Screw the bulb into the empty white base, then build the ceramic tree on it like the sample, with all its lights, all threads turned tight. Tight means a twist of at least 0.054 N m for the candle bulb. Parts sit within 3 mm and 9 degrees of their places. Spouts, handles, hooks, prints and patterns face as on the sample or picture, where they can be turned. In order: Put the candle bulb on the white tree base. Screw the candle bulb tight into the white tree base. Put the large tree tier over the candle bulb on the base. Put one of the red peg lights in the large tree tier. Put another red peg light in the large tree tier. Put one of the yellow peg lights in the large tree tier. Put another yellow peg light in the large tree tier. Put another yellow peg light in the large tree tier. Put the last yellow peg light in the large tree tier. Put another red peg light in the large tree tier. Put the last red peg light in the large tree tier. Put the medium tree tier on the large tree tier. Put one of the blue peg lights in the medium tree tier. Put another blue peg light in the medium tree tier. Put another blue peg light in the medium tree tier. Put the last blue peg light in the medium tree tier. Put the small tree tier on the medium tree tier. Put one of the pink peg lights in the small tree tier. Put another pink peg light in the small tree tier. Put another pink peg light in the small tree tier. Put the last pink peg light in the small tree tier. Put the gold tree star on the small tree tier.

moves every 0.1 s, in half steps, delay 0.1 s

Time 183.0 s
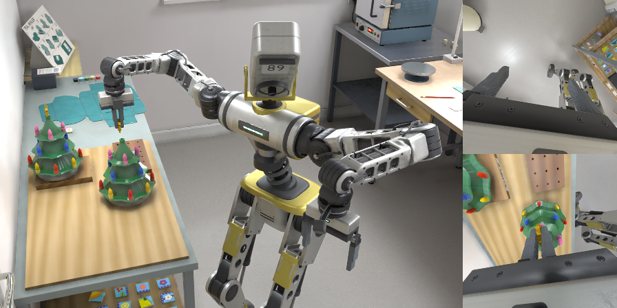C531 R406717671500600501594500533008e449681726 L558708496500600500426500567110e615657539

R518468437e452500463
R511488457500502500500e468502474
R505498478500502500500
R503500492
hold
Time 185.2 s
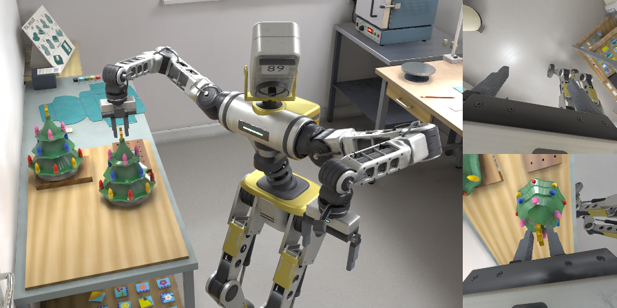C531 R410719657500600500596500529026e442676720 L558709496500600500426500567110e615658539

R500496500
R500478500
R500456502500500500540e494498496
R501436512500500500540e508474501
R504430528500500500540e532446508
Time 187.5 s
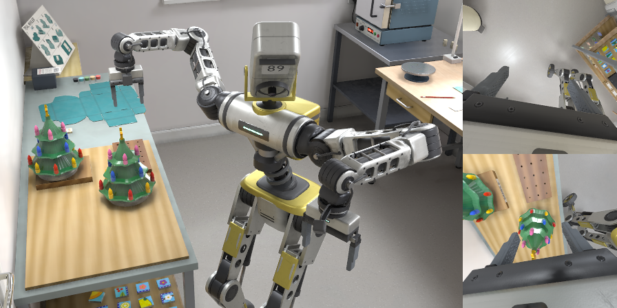C531 R413703686500600500596500529080e469662729 L558709496500600500426500567110e615658539

done
